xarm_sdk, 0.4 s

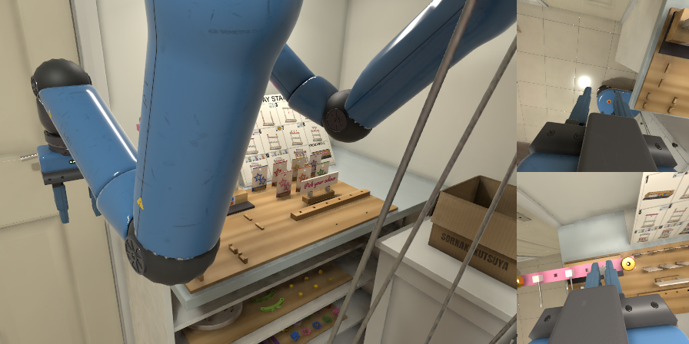R 683 -89 308, 49 -1 -87, -1 -100 1, 13. L 508 290 179, 12 2 -99, 0 -100 -2, 42. Base. Camera -127 353 483, 76 -53 -37, -57 -82 2
right.set_servo_cartesian([683.5, -88.6, 307.8, 179.4, -29.3, 0.0])
right.set_gripper_position(117)
left.set_servo_cartesian([507.6, 289.5, 178.7, -178.9, -6.7, -0.3])
left.set_gripper_position(379)
base.move(0.0, 0.0, 0.0)

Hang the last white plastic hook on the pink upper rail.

right.set_servo_cartesian([688.8, -89.0, 306.1, 179.6, -29.9, -0.1])
right.set_gripper_position(0)
left.set_servo_cartesian([507.0, 289.2, 179.1, -178.9, -6.7, -0.3])
base.move(0.0, -0.1, 0.0)
